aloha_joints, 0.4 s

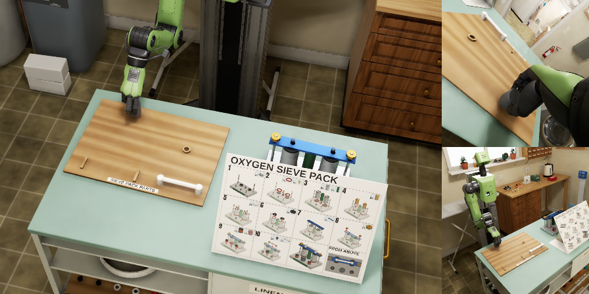R joints 13 1 119 -94 -12, 510 -169 59, 3 -14 -99, 99 16 1, 35, tips 15 21 124, 24 71 125, 6 70 125, -10 41 57. Torso joints 706. Base. Camera 1725 431 1500, -61 -15 -78, -29 96 4
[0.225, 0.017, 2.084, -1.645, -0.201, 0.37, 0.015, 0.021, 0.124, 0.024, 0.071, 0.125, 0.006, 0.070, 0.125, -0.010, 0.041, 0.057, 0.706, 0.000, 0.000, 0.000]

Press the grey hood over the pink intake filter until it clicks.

[0.237, 0.015, 2.090, -1.664, -0.202, 0.21, 0.017, 0.041, 0.119, 0.022, 0.060, 0.123, 0.006, 0.062, 0.122, -0.010, 0.042, 0.056, 0.706, 0.000, 0.000, 0.000]
